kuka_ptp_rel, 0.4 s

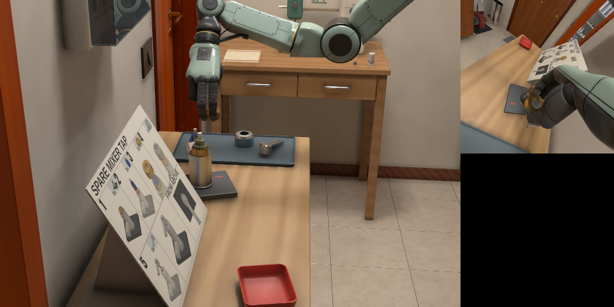R joints -15 37 70 39 -105 -81, 618 268 184, 0 0 -100, -30 96 0, 40, tips 20 26 148, 31 85 150, 8 86 150, -13 52 68. Torso joints 785. Base. Camera -116 1730 790, 38 -83 -41, -91 -42 0

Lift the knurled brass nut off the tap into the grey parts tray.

PTP_REL {A1 9.52, A2 -9.28, A3 10.71, A4 -1.90, A5 7.60, A6 12.35}
GRIP(25.4)
